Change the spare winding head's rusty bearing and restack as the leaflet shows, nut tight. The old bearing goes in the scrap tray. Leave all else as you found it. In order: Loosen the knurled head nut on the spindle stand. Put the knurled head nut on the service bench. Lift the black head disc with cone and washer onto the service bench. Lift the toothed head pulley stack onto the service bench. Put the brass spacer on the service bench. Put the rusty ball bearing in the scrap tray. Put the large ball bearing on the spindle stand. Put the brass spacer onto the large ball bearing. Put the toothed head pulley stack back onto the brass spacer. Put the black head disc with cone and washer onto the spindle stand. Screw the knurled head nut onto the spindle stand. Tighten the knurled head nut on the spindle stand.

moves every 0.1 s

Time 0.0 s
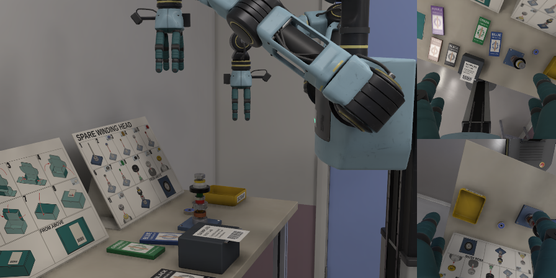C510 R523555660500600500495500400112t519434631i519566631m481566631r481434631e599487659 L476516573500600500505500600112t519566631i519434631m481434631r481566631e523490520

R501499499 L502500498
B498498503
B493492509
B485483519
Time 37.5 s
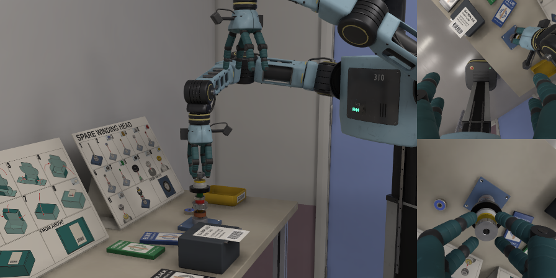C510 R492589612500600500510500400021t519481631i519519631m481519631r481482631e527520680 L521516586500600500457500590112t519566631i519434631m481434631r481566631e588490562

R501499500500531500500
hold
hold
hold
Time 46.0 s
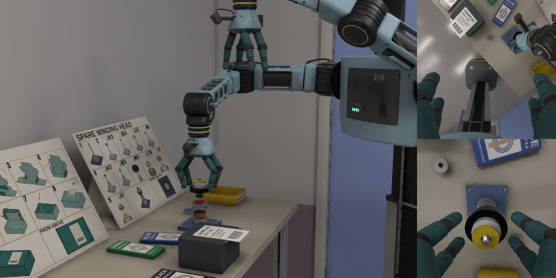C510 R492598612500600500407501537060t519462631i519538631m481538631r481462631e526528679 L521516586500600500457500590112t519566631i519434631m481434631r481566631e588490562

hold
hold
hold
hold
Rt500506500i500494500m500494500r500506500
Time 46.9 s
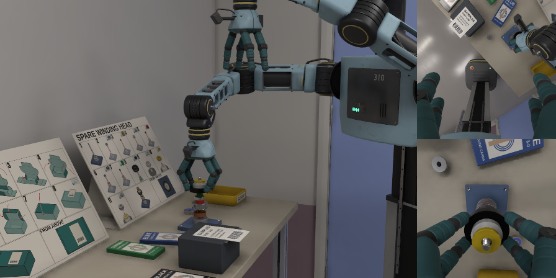C510 R492600613500600500407500537040t519473632i519529631m481528632r481472631e526528680 L521515586500600500457500590112t519566631i519434631m481434631r481566631e588490562

R501498500t500506498i500491498m500490497r500509498
R501490500t500511496i500483495m500483494r500516495
R501479499t500513496i500481494m500481494r500518494
R501464499t500512497i500482495m500483495r500518495
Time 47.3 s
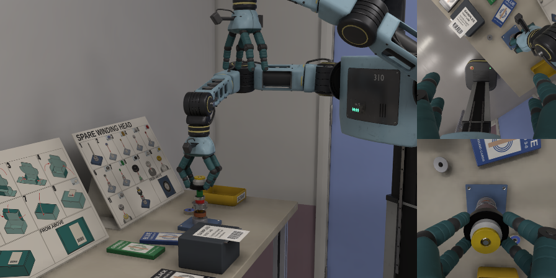C510 R492596613500600500407500537038t519473630i519527631m481527631r481473631e526527680 L521516586500600500457500590112t519566631i519434631m481434631r481566631e588490562

R499456500i500483495
R490461503
R480476506
R468500508
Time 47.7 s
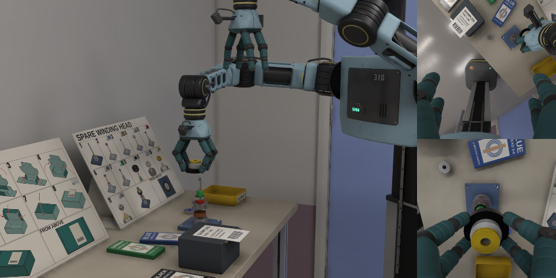C510 R488586614500600499407501537038t519473630i519527631m481527631r481473631e526523680 L521515586500600500457500590112t519566631i519434631m481434631r481566631e588490562

R461522509
R459539511
R460549510
R464555510
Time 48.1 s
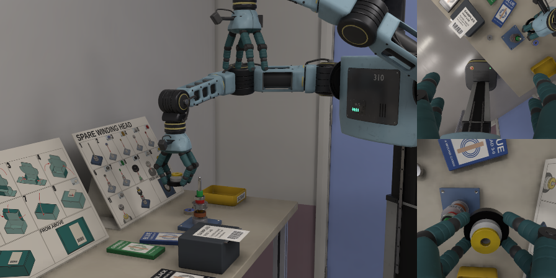C510 R474598617502600500407502537038t519473630i519527631m481527631r481473631e525529674 L521516586500600500457500590112t519566631i519434631m481434631r481566631e588490562

R468557509
R473558508
R477556507
R484547505
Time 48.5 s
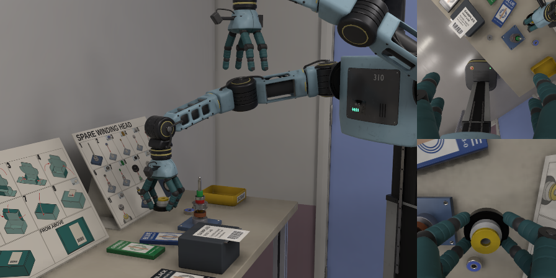C510 R465617620502600500407502537038t519473630i519527631m481527631r481473631e526540662 L521516586500600500457500590112t519566631i519434631m481434631r481566631e588490562

R491537503
R497525502
R501516501
hold
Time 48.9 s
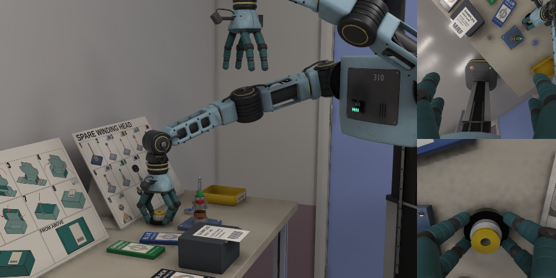C510 R462626620501600499407501537038t519473630i519527631m481527631r481473631e529547652 L521515586500600500457500590112t519566631i519434631m481434631r481566631e588490562

hold
hold
hold
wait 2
R503499500t500509498i500487497m500487497r500513497
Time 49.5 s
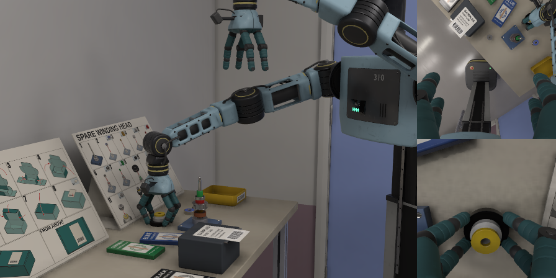C510 R462626620500600500407500537038t519473630i519527631m481527631r481473631e529547651 L521516586500600500457500590112t519566631i519434631m481434631r481566631e588490562

Rt500503499i500496499m500496499r500505499
Rt500499500i500501500m500501500r500499500
Rt500497500i500503500m500503500r500497500
Rt500495500i500505500m500505500r500495500
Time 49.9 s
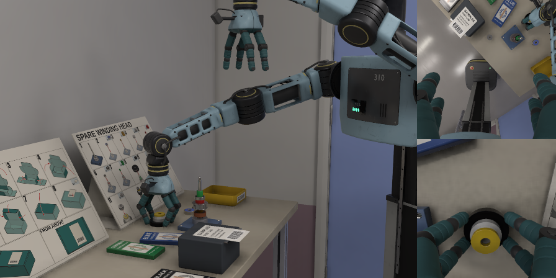C510 R462626620500600500407500537043t519471631i519530631m481529631r481470631e529548650 L521516586500600500457500590112t519566631i519434631m481434631r481566631e588490562

R503497501t500492500i500508500m500509500r500492500
R503489501m500510500
R504477500t500496500i500504500r500496500
R509460499m500502500
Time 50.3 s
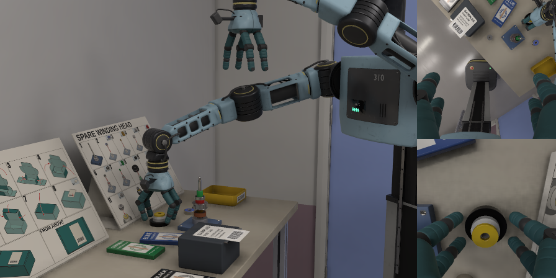C510 R462624620500600500407500537056t519464631i519536631m481537631r481464631e528546654 L521516586500600500457500590112t519566631i519434631m481434631r481566631e588490562

R515446498
R522437496
R527434495e494461534
R533435493m500499500
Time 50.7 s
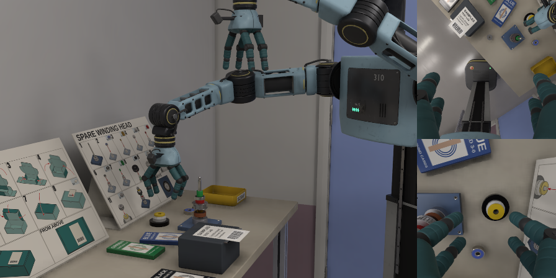C510 R468603619499600500407499537056t519464631i519536631m481537631r481464631e525534668 L521515586500600500457500590112t519566631i519434631m481434631r481566631e588490562

R538439491
R543451490
R547467489
R546495489
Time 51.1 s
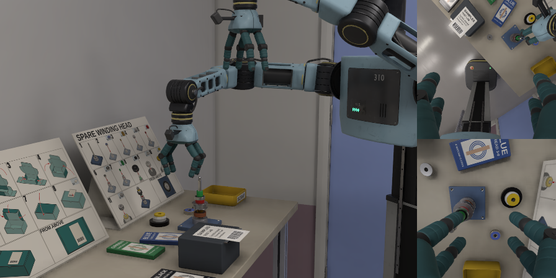C510 R482589615499600499407499537056t519464631i519536631m481537631r481464631e526525677 L521515586500600500457500590112t519566631i519434631m481434631r481566631e588490562

R541522490
R532544492
R523554494
R514550496
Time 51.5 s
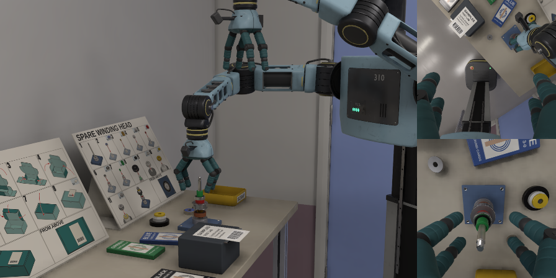C510 R490600613500600500407500537056t519464631i519536631m481537631r481464631e526528679 L521516586500600500457500590112t519566631i519434631m481434631r481566631e588490562

R508540498
R504528499
R502518500
R502509500
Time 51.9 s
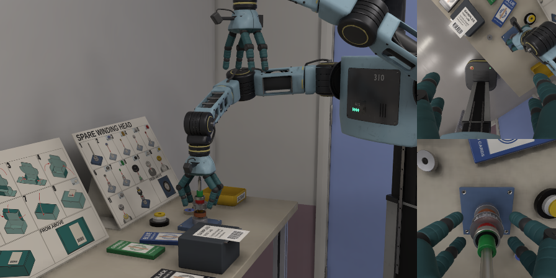C510 R492611613500600500407500537056t519464631i519536631m481537631r481464631e526533678 L521516586500600500457500590112t519566631i519434631m481434631r481566631e588490562

hold
hold
hold
Rt500506500i500494500m500494500r500506500
Rt500512500i500488500m500488500r500512500
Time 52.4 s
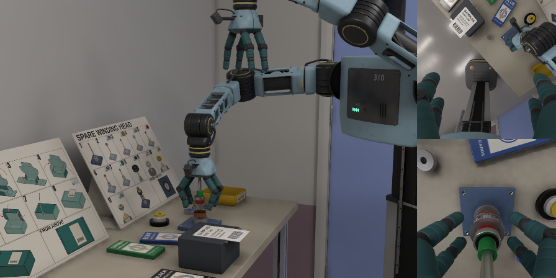C510 R492612613500600500407500537052t519466631i519534631m481534631r481466631e526534678 L521516586500600500457500590112t519566631i519434631m481434631r481566631e588490562

Rm500488500r500512500
Rt500511500i500488500m500488500r500512500
Rt500511500i500488500m500488500r500512500
Rt500511500i500489500m500488500r500512500
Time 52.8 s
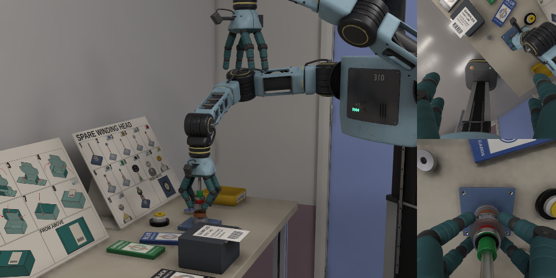C510 R492612613500600500407500537024t519480631i519520631m481520631r481480631e526534678 L521516586500600500457500590112t519566631i519434631m481434631r481566631e588490562

Rt500501500i500497499m500497499r500503499
R501498500t500502498i500493497m500494497r500506497
R501490500t499502498i500493497m500494497r500506497
R501478500t499507498i500491497m500491497r500509497
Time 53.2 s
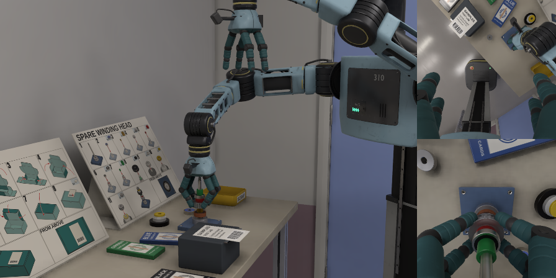C510 R492611613500600500407500537020t519481630i519518630m481518630r481482630e526533678 L521516586500600500457500590112t519566631i519434631m481434631r481566631e588490562

R502461499i500492498m500492498
R502447499t500506499i500492498r500509498e501477505
R502440499i500491498m500492498
R503440499m500491498
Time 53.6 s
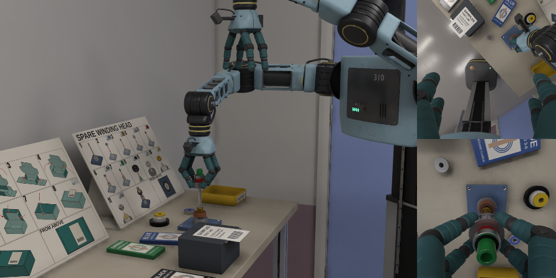C510 R492595612500600499407500537019t519483630i519518631m481518630r481483631e526527680 L521516586500600500457500590112t519566631i519434631m481434631r481566631e588490562

R509454496
R517471492
R527498487
R534521483
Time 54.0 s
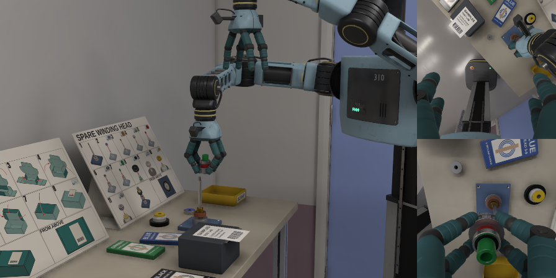C510 R497587610500600500407500537019t519483630i519518631m481517631r481483631e526523681 L521516586500600500457500590112t519566631i519434631m481434631r481566631e588490562

R537540482
R537550482
R535555484
R533558484e498523482
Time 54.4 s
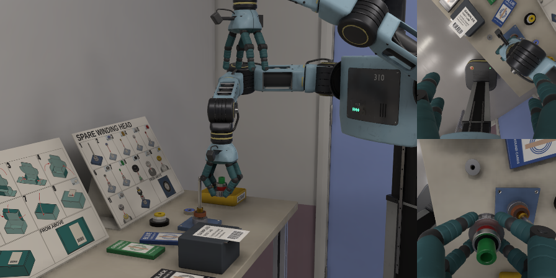C510 R508603604500600500407500537019t519483630i519518631m481517631r481483631e525528677 L521516586500600500457500590112t519566631i519434631m481434631r481566631e588490562

R530558486e499524481
R527555488e500523480 Le499501502
R521547491
R513536494
